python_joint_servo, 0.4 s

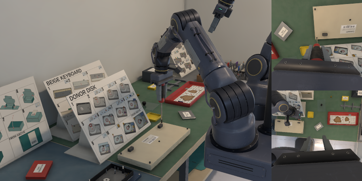R joints 23 -23 11 105 -7 72 -24, 327 -327 462, 39 5 -92, 15 -99 1, 38. L joints -42 65 -8 68 -10 60 -145, 484 -132 167, 0 0 -100, 16 99 0, 29. Torso joints 589. Base. Camera -235 1229 754, 50 -80 -34, -85 -53 -2
right.servo_j([0.394, -0.407, 0.183, 1.827, -0.115, 1.260, -0.421])
right.gripper.move(0.038)
left.servo_j([-0.736, 1.132, -0.137, 1.186, -0.174, 1.048, -2.534])
left.gripper.move(0.029)
torso.move(0.589)
base.move(0.000, 0.000, 0.000)

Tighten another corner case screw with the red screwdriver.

right.servo_j([0.394, -0.408, 0.184, 1.825, -0.115, 1.262, -0.421])
left.servo_j([-0.832, 1.144, -0.319, 1.184, 0.021, 1.051, -1.887])
left.gripper.move(0.000)
